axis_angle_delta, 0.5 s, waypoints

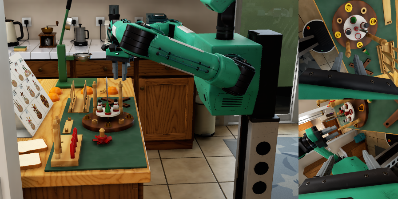R 454 -254 238, -16 90 -41, -15 -44 -89, 80. L 492 -48 198, 1 0 -100, 86 -50 1, 31. Base. Camera 529 1628 632, -9 -95 -30, -100 10 1

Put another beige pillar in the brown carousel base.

right position: 0.0 0.0 0.0
left position: 5.6 10.2 5.4; rotation: 0.01 0.00 1.00 5.2; gripper: 3.4
base: 0.0 0.0 0.0
